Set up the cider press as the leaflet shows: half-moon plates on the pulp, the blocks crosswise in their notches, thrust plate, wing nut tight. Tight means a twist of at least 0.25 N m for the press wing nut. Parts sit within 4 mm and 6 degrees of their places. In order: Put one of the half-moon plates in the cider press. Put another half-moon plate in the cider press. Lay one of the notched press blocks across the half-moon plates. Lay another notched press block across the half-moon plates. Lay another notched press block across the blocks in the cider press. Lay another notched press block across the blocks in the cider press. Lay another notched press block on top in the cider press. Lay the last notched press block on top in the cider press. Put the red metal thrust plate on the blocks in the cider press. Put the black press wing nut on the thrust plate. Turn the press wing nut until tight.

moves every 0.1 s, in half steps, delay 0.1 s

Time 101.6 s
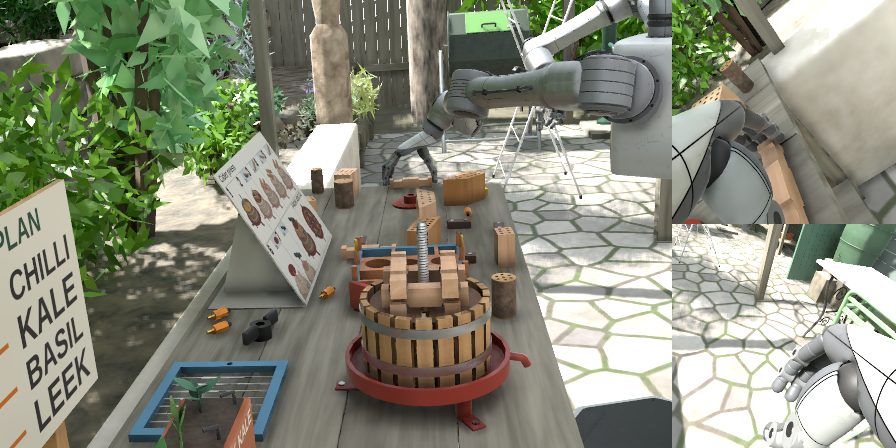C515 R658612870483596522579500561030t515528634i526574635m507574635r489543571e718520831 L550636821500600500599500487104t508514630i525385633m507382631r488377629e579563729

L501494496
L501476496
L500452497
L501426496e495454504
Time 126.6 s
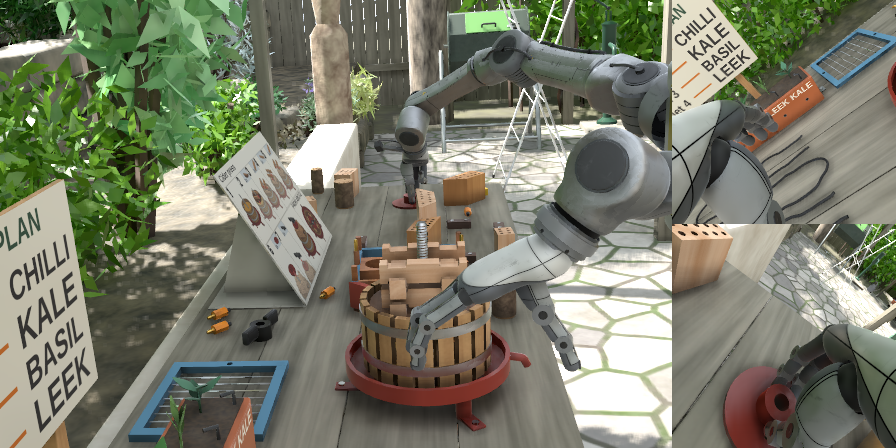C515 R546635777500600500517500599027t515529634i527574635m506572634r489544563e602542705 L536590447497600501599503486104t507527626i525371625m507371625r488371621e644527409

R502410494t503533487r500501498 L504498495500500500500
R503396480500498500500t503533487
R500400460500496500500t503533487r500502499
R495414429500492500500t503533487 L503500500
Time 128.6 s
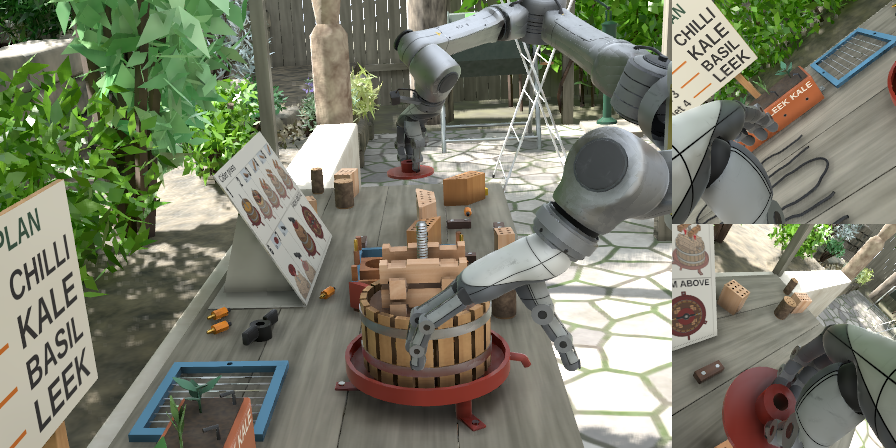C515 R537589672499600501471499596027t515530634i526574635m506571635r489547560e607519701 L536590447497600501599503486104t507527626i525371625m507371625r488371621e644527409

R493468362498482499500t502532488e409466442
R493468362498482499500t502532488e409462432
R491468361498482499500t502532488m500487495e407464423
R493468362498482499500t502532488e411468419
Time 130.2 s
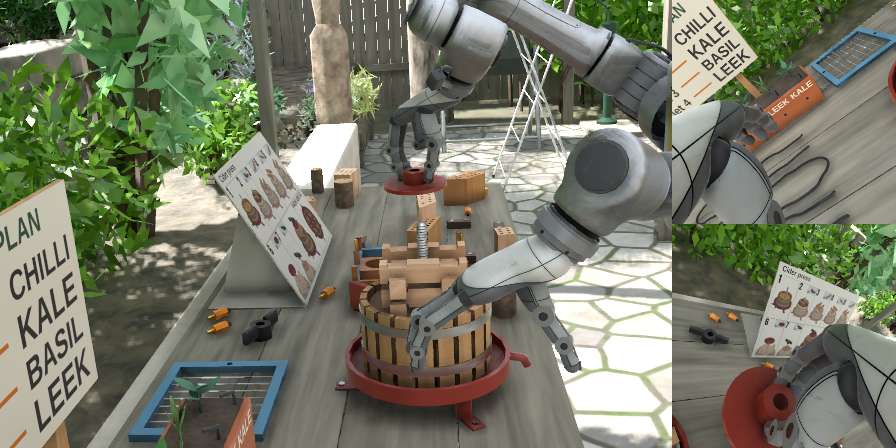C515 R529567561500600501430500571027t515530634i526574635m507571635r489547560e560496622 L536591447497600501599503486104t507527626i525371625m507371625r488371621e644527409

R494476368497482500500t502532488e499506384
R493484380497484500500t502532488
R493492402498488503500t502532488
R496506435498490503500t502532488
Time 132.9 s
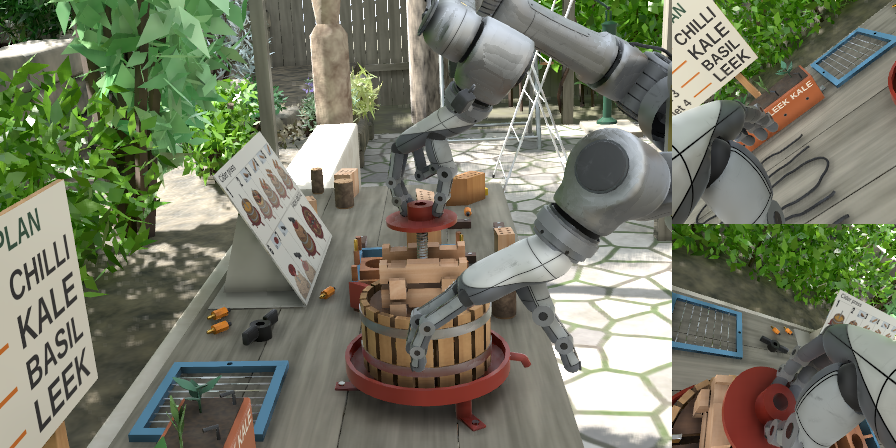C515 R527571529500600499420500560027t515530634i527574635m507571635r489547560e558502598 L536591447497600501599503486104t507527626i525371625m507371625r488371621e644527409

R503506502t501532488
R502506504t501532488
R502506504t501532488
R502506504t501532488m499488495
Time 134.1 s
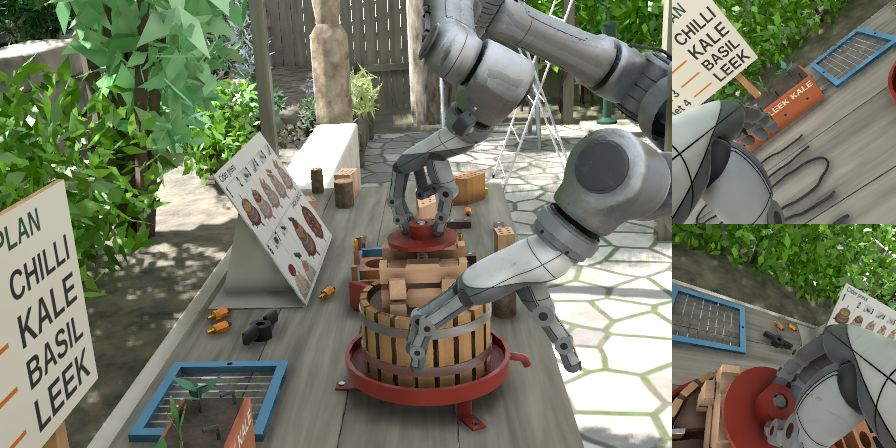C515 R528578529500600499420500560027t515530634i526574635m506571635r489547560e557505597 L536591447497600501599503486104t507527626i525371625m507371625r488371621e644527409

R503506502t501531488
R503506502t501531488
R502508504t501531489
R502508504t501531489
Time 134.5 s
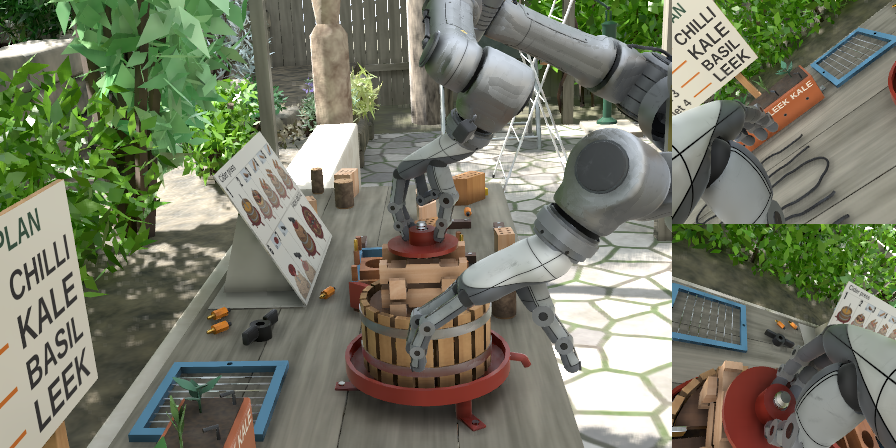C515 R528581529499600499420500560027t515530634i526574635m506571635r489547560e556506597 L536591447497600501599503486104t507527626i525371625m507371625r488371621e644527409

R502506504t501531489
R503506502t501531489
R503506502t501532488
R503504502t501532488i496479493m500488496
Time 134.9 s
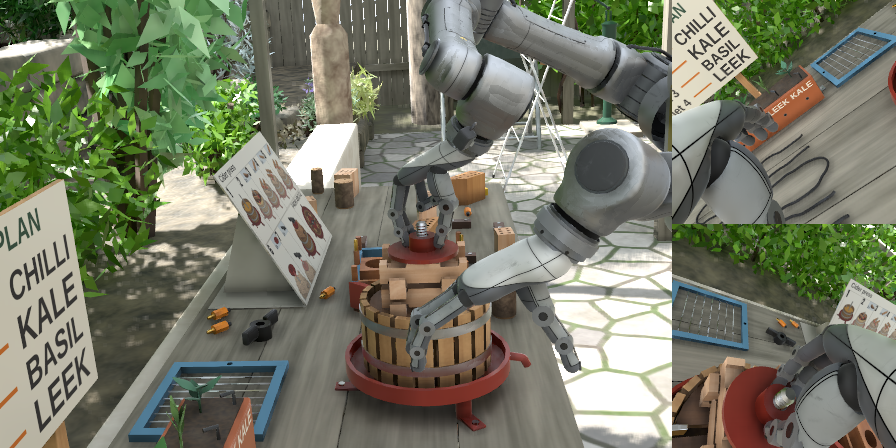C515 R528583529499600499420500560027t515530634i526574635m506571634r489547560e556507597 L536591447497600501599503486104t507527626i525371625m507371625r488371621e644527409

R503496502t501531488
Rt501531489
Rt501531489
Rt501532488
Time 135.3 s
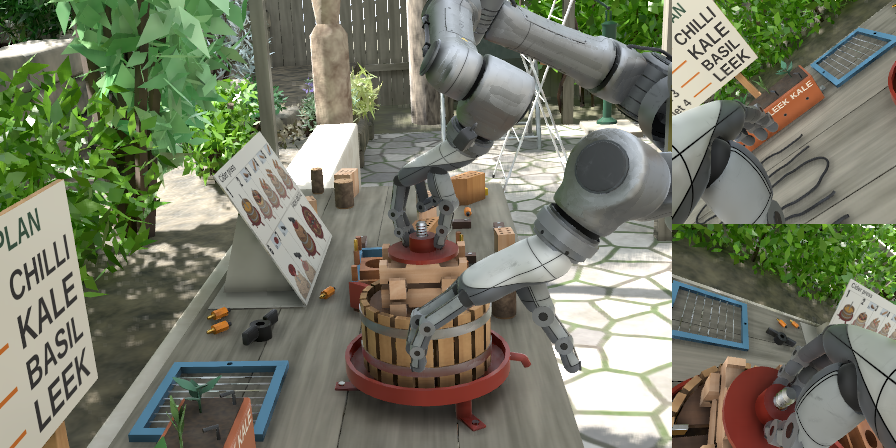C515 R528582529499600499420500560027t515530634i525574635m507571635r489547560e556507597 L536591447497600501599503486104t507527626i525371625m507371625r488371621e644527409

Rt501531488
Rt501531488
R503500502t500529490i498480494m500489496
R503498502t500513497i499491498m500495499
Rt500499500i499500500m500500501
R503496502i499501500m500501500
R503496502
R503494502t500500499i500501500m500501499
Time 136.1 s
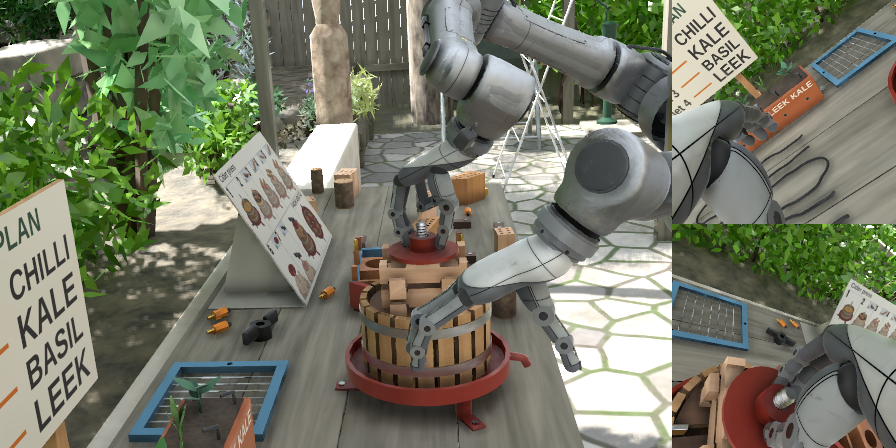C515 R528582529499600499420500560030t515528634i525576636m507572636r489547560e556507597 L536591447497600501599503486104t507527626i525371625m507371625r488371621e644527409

Rt500499500i500501500m500502500
R500480503t499494500i500505500m500506500r500499502
R500462503t498491500i500509499m500509500r500498505
R498448506t498490500i500511500m500510500r500497507
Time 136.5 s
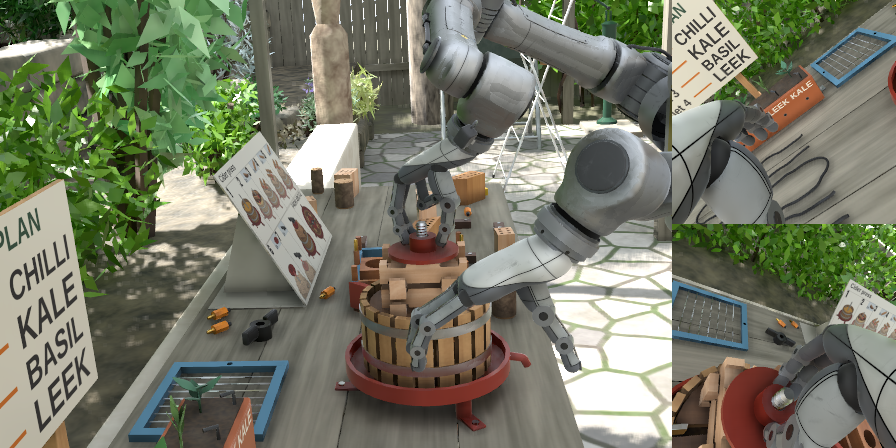C515 R528581529500600499420500560035t515526634i525579636m507575635r489547561e556506597 L536591447497600501599503486104t507527626i525371625m507371625r488371621e644527409

R494448511i500506500r500498507
R480456520500498500500i500501500r500499505
R464472531i500497500r500500504
R452486541500496500500
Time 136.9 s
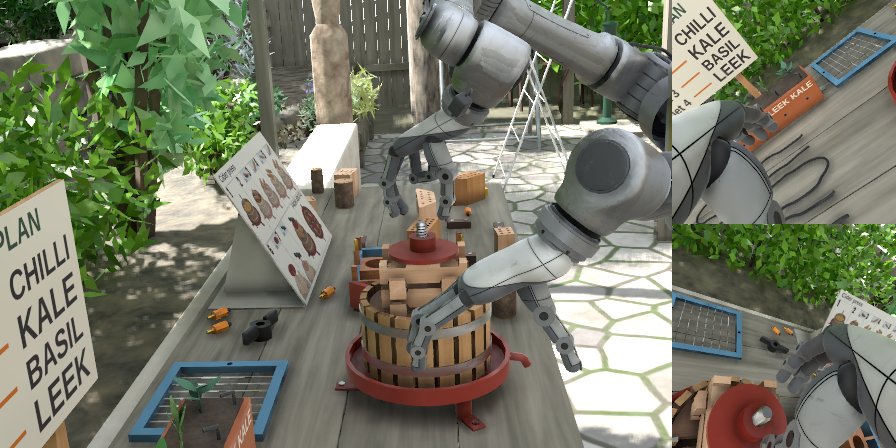C515 R525570531499600499420500560054t513516634i525588635m507585635r489543570e558502602 L536591447497600501599503486104t507527626i525371625m507371625r488371621e644527409

R444498551500496500500
R433516560500494500500
R423534567500494500500
R416550572500494500500
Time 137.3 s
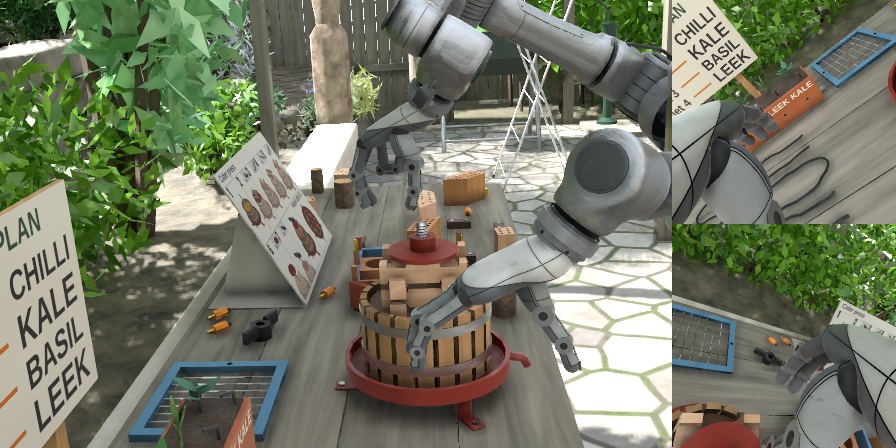C515 R514571540500600499418500557053t513516634i525585635m507585635r489544571e556503609 L536591447497600501599503486104t507527626i525371625m507371625r488371621e644527409

R416560572499494502500
R417566571499492502500
R419568569499492502500
R419570569499494502500
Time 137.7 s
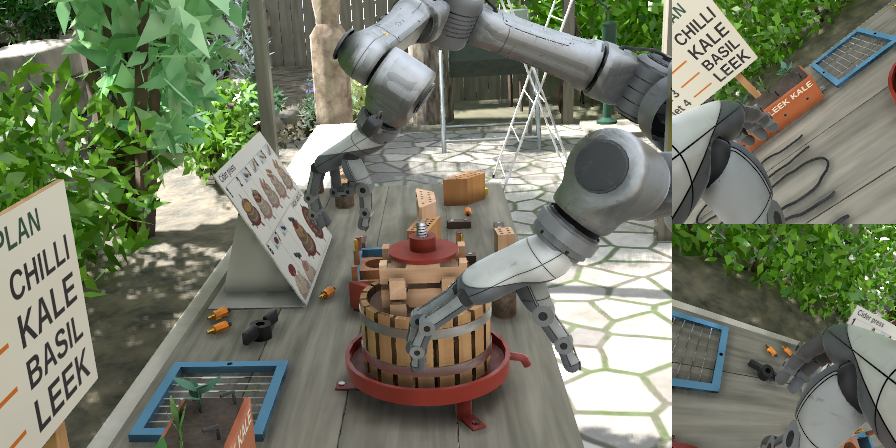C515 R494584556501600499415501553053t513516634i525585635m507585635r489544571e550514622 L536591447497600501599503486104t507527626i525371625m507371625r488371621e644527409

R419570569500494503500
R417570571500494503500
R419570569499494502500
R421566566499494502500
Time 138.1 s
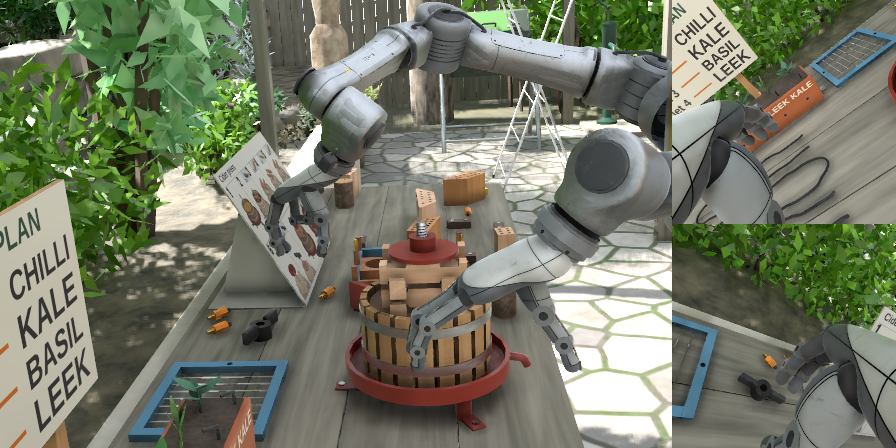C515 R477599570501600500413501549053t513516634i525585635m507585635r489544571e547526628 L536591447497600501599503486104t507527626i525371625m507371625r488371621e644527409

R425564564500494503500
R438552553500494503500
R456540539
R476522522498498503500
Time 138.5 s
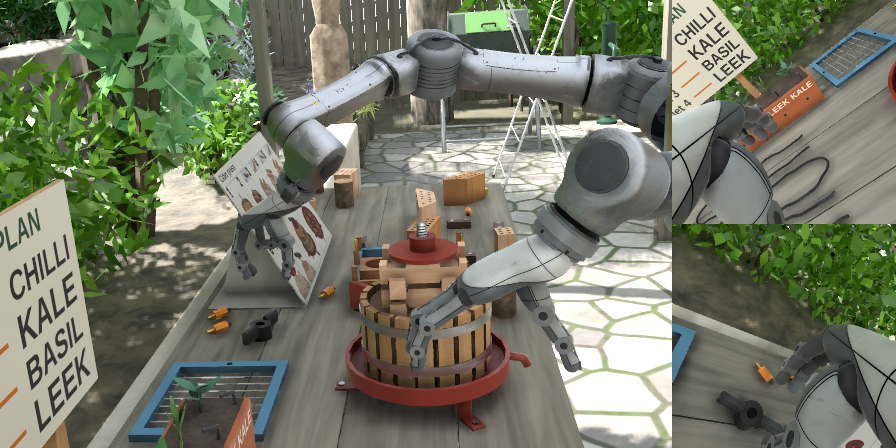C515 R463611582502600500411501545053t513516634i525585635m507585635r489544571e545536630 L536591447497600501599503486104t507527626i525371625m507371625r488371621e645527409

R492508507
hold
hold
R502498501
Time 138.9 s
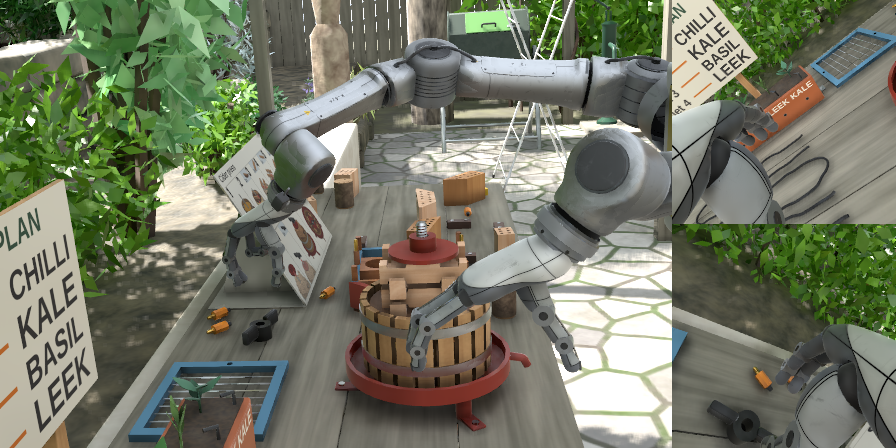C515 R460613583500600499411501545053t513516634i525585635m507585635r489544571e545537630 L536591447497600501599503486104t507527626i525371625m507371625r488371621e645527409

hold
R502504501
R502520501t500501500i500499500m500499500
R502538501500498500500
R500560503
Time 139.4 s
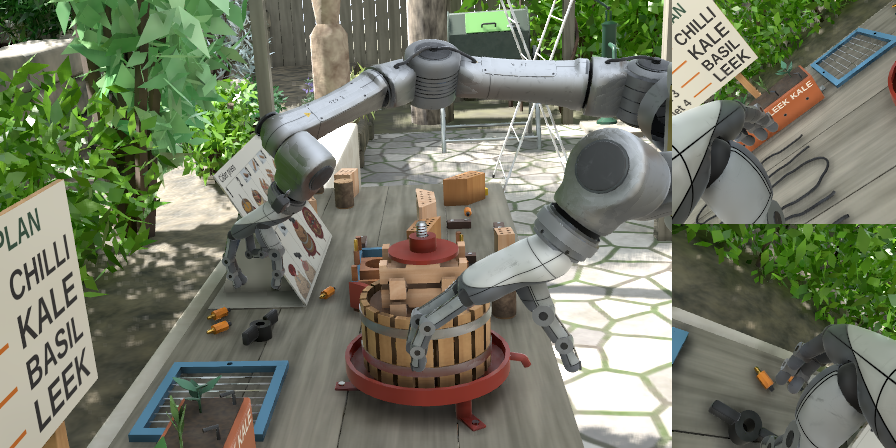C515 R460615583500600499411500545053t513516634i525585635m507585635r489544571e545538630 L536591447497600501599503486104t507527626i525371625m507371625r488371621e644527409

R500572503502498501500
R502572501
R503562502
R503546502
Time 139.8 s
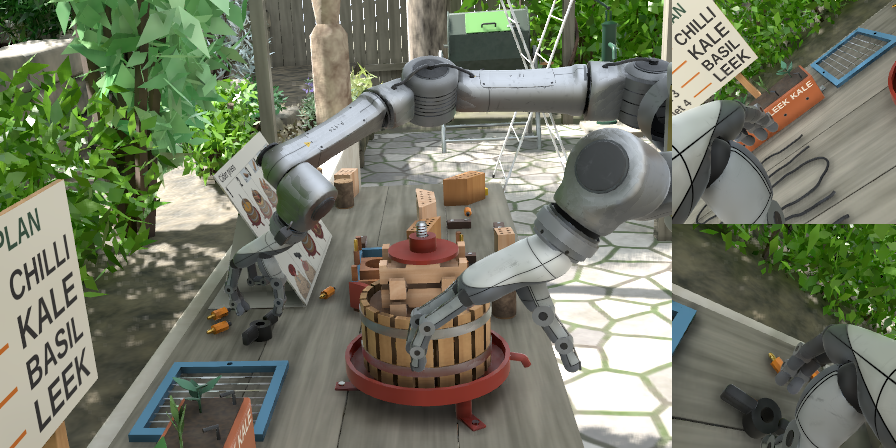C515 R460630583500600500410500543052t513517634i525585635m507584635r489544571e543548627 L536591447497600501599503486104t507527626i525371625m507371625r488371621e644527409

R503530502
hold
R503502502
R502498501
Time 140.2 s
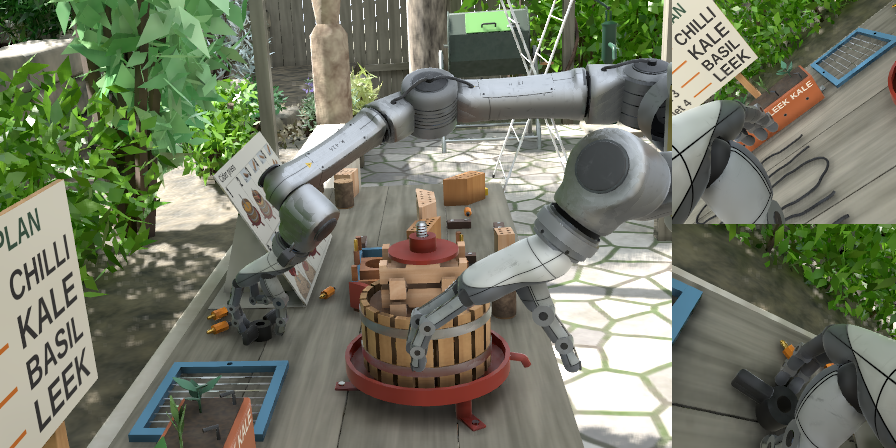C515 R460636583500600500410500543052t513517634i525585635m507584635r489544571e543550626 L536591447497600501599503486104t507527626i525371625m507371625r488371621e645527409

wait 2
Rt500502500i500498500m500498500
Rt501506500i500494500m500494500
Rt501509500i500491500m500491500
Rt502510500i500489500m500490500
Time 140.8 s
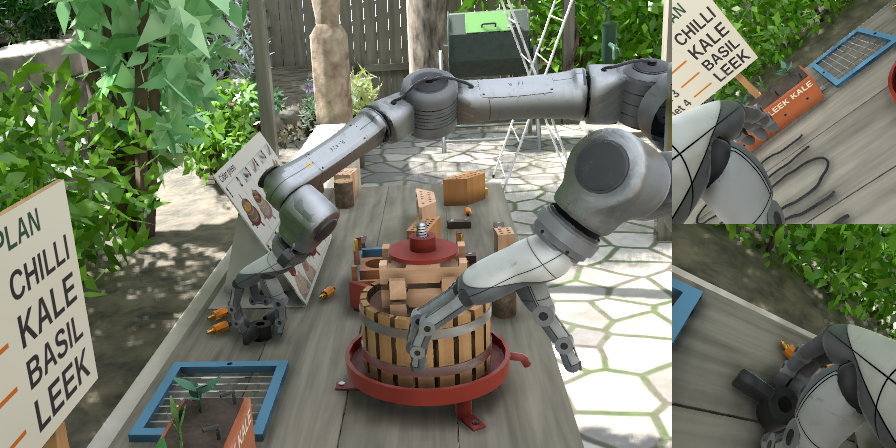C515 R460636583500600500410500543044t514520634i525581635m507580635r489544571e543550626 L536591447497600501599503486104t507527626i525371625m507371625r488371621e644527409

Rt502510500i500490500m500490500
Rt501504501i500495500m500495500
Rt500501499i500498499m500499499
Rt501515496i499492498m500494497r500500498
Rt503528490i498486495m500487494r500500497
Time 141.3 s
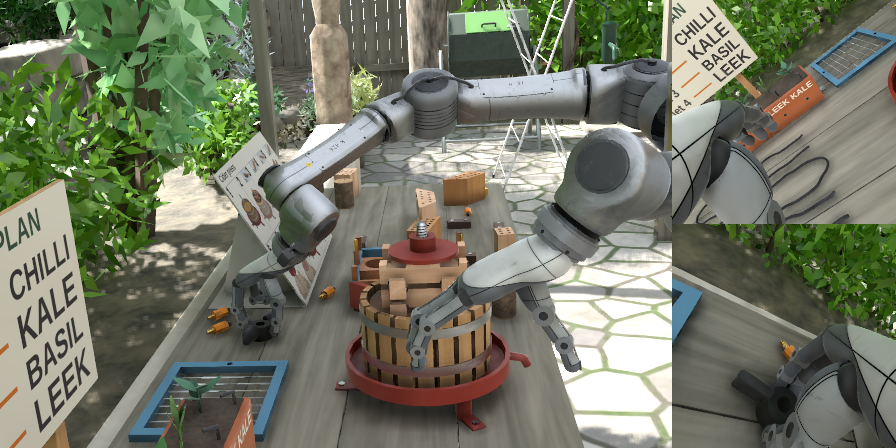C515 R460636583500600500410500543031t514525634i526573636m507573635r489544571e543550626 L536591447497600501599503486104t507527626i525371625m507371625r488371621e644527409

Rt503534487i498482494m499484493r500500497
Rt503532488m499485494r500500497
Rt503533488i498481494m499484494r500500497
Rt503533488i497481494r500500497
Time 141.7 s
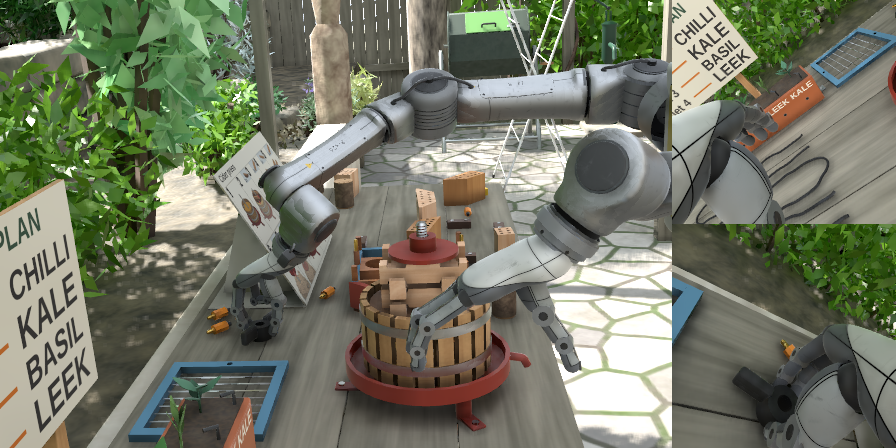C515 R460636583500600500410500543027t515528633i526572635m506571635r489544567e543550626 L536591447497600501599503486104t507527626i525371625m507371625r488371621e645527409

Rt503533488r500500497
Rt503533488r500501497
R503490502t503533488r500501497
R503472502t503533488r500501497
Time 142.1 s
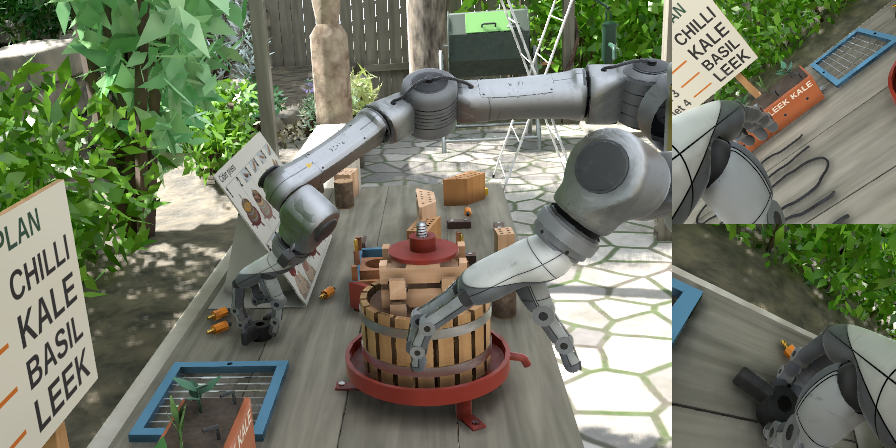C515 R460636583500600500410500543027t515528634i526572635m506571635r489544563e543550626 L536591447497600501599503486104t507527626i525371625m507371625r488371621e645527409

R503446502t503533488r500501498
R503418502t503533488
R507400498500496500500t503533488r499502499
R518396489498490499500t503533488
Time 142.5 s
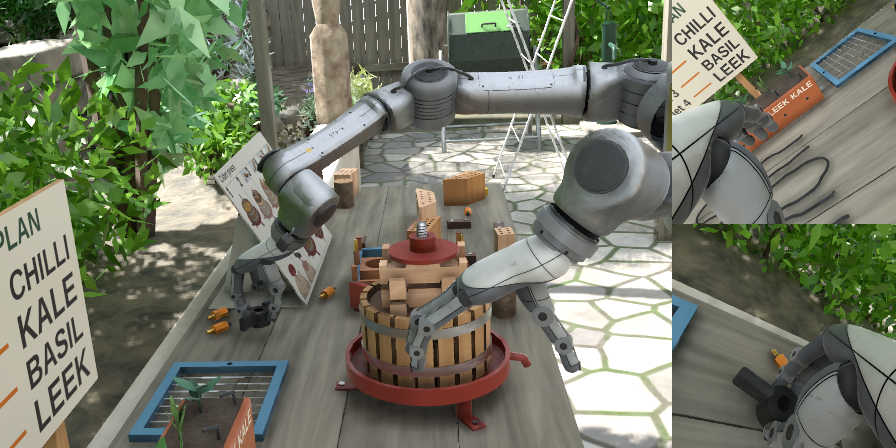C515 R460625583500600500410500543027t515528634i525572635m506571635r489546561e544541629 L536591447497600501599503486104t507527626i525371625m507371625r488371621e645527409

R532400477500482500500t503533488
R548408466500474500500t503533488
R562418454500464500500t503533488
R575422443500458497500t503533488
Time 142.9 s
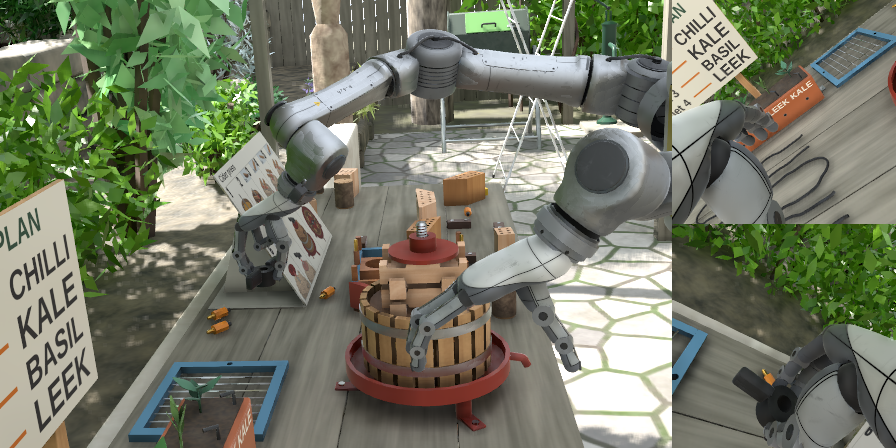C515 R467605577499600500404499530027t515528634i525572635m506571635r488547560e548529635 L536591447497600501599503486104t507527626i525371625m507371625r488371621e645527409

R583424435500452497500t503533488e519450522
R586424432498450499500t503533488
R587424433498450499500t503533488
R587424433500450497500t503533488
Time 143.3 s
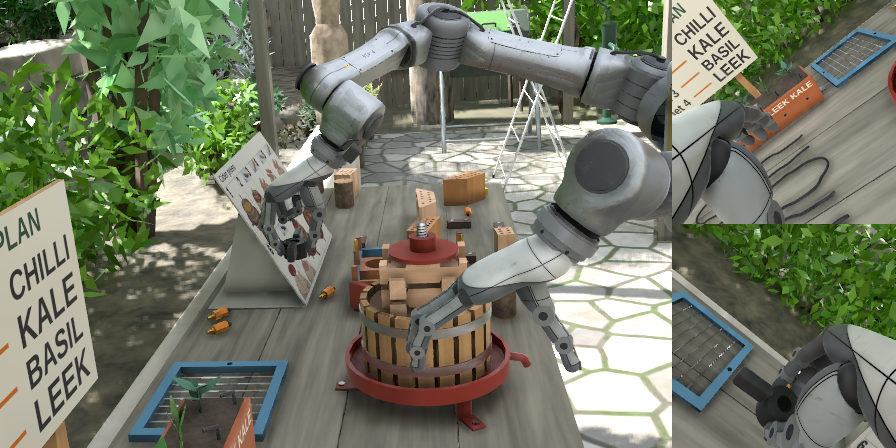C515 R483591564499600500400499497027t515528634i525572635m506571635r488547560e552519640 L536591447497600501599503486104t507527626i525371625m507371625r488371621e644527409

R587424433500450497500t502533488
R587426433500450497500t502533488
R586426432498450499500t502533488
R590432430498448499500t502533488
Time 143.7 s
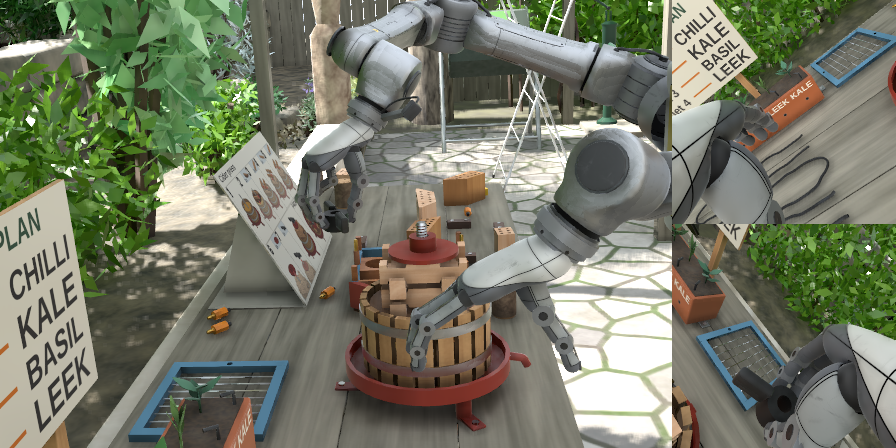C515 R501576550499600501407500463027t515528634i525572635m506571635r488547560e554513641 L536591447497600501599503486104t507527626i525371625m507371625r488371621e644527409

R590440430498446499500t502533488
R587454433498450499500t502533488
R578468439498454499500t502533488
R567482447500460497500t502533488e490506473
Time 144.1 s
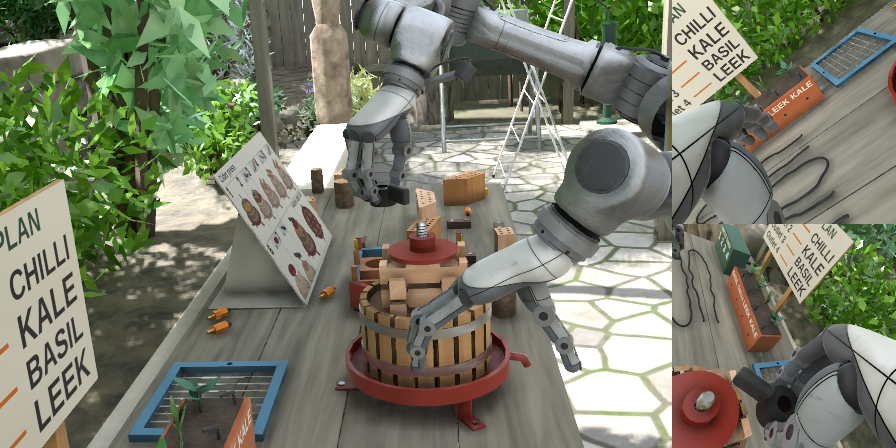C515 R518565536499600500426499433027t515528634i525572635m506571635r488547560e554511638 L536591447497600501599503486104t507527626i525371625m507371625r488371621e644527409

R552498461500470497500t502533488
R531518478498484499500t502533488m500485494
R515530494498494499500t502533488
R503518502498498499500t502533488
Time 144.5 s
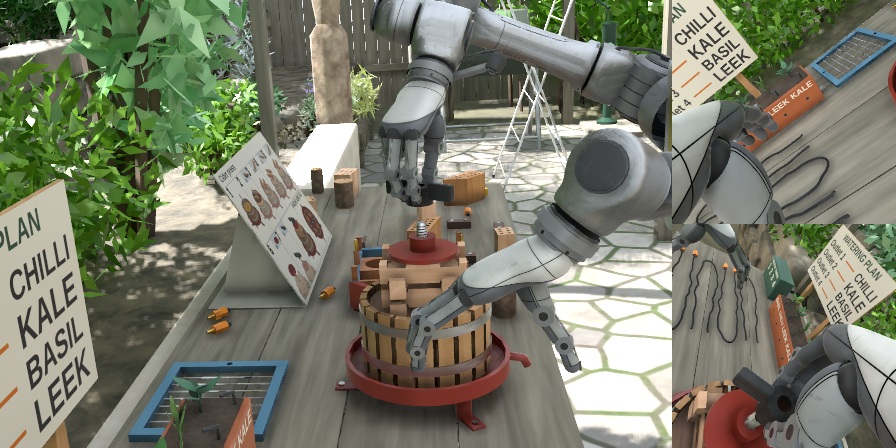C515 R527567528499600500439500421027t515528634i525572635m506571635r488547560e553513635 L536591447497600501599503486104t507527626i525371625m507371625r488371621e644527409

R502504504t502533488
Rt502533488
Rt502533488
R502498501t502533488
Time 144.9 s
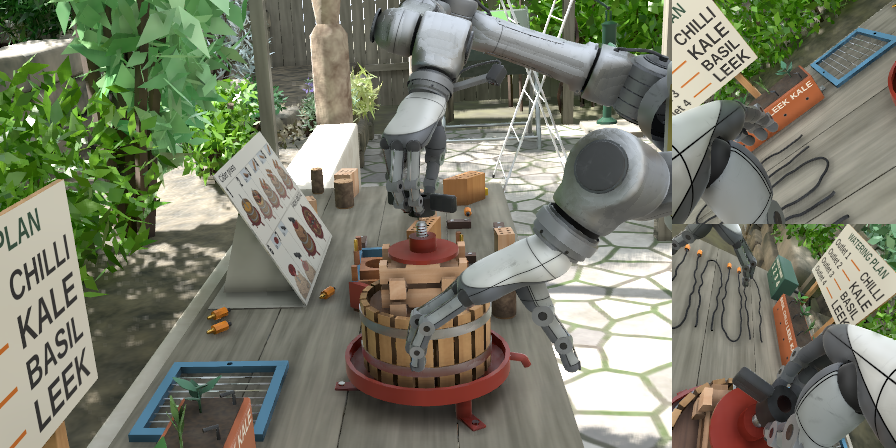C515 R527568528500600500440500420027t515528634i526572635m506571635r488547560e552514635 L536591447497600501599503486104t507527626i525371625m507371625r488371621e644527409

R502502501t502533488
R502504501t502533488
R502504501498500499500t502533488
R500504503t502533488
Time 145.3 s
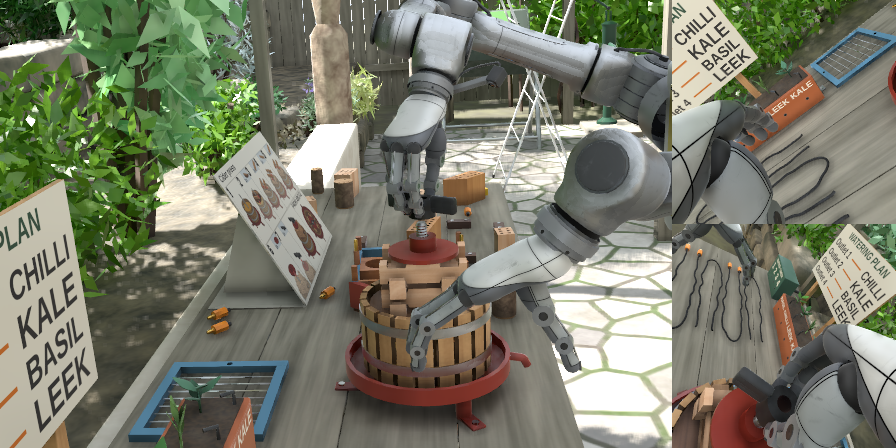C515 R527569528500600500440500420027t515528634i526572635m506571635r488547560e552515635 L536591447497600501599503486104t507527626i525371625m507371625r488371621e644527409

R502504504t501533488
R503504502t501533488
R503504502t501533488
R502506501t501533488
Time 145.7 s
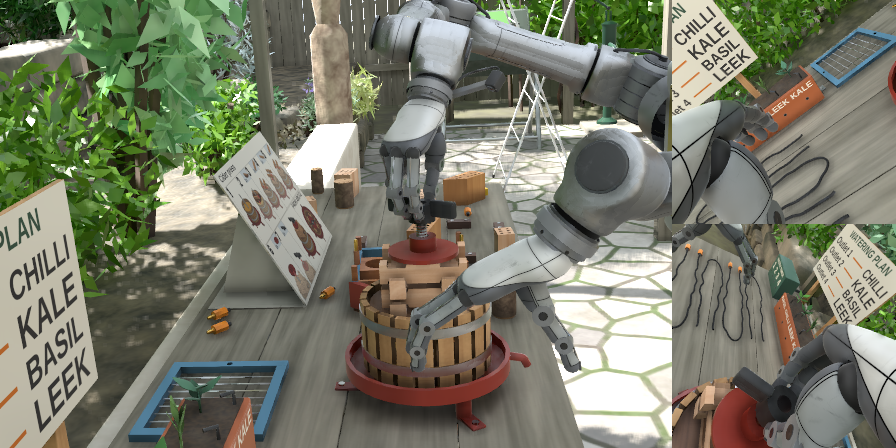C515 R526571528501600499440500420027t515528634i526572635m506571635r488547560e552516635 L536591447497600501599503486104t507527626i525371625m507371625r488371621e644527409

R502506501t501533488
R503504502t501533488
R504504501t501533488m500486494
R504506501t501532488
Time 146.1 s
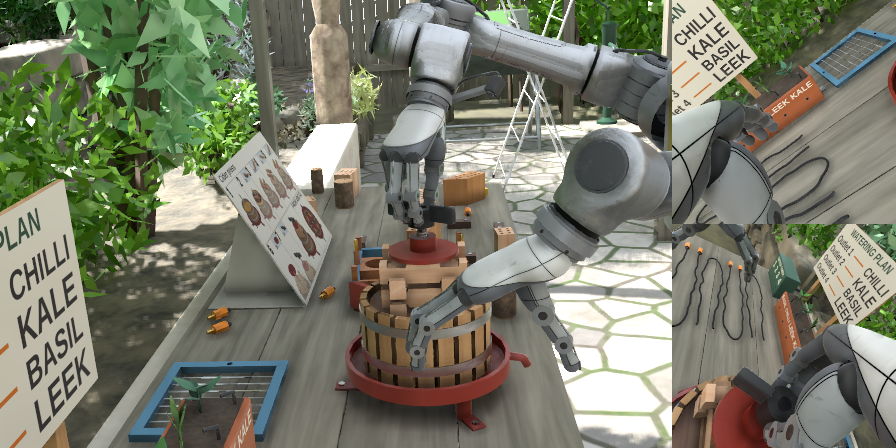C515 R526572528500600499440500420027t515528634i526572635m506571635r488547560e551516635 L536591447497600501599503486104t507527626i525371625m507371625r488371621e644527409

R503496502t501532489i498483495m500486495
Rt501532489
Rt501532488
Rt501532488
Rt501532488
Rt501532488
